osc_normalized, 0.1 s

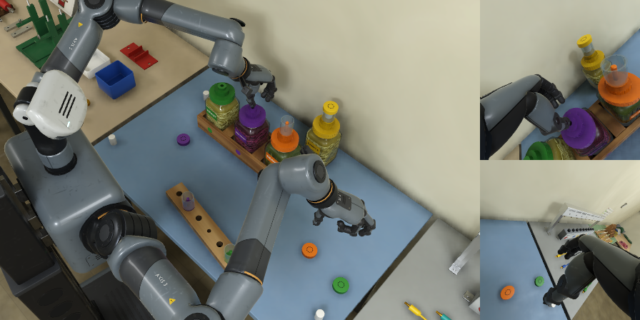R 499 -420 250, -1 -1 -100, 71 -70 0, 85, tips 17 -4 124, 28 97 125, 6 98 124, -13 40 66. L 609 21 207, 0 -1 -100, -100 0 0, 30, tips 17 -23 123, 26 -70 125, 6 -70 124, -13 -40 66. Base. Camera -1 -706 1207, 35 47 -81, 81 -58 1

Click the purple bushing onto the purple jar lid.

[0.000, 0.000, 0.000, 0.000, 0.000, 0.000, -0.78, 0.000, 0.000, 0.000, 0.000, 0.000, 0.000, 0.000, 0.000, 0.000, 0.000, 0.000, 0.000, 0.001, -0.001, -0.038, 0.000, 0.000, 0.000, 0.36, 0.000, 0.000, 0.000, 0.000, 0.000, 0.000, 0.000, 0.000, 0.000, 0.000, 0.000, 0.000, 0.000, 0.000, 0.000]
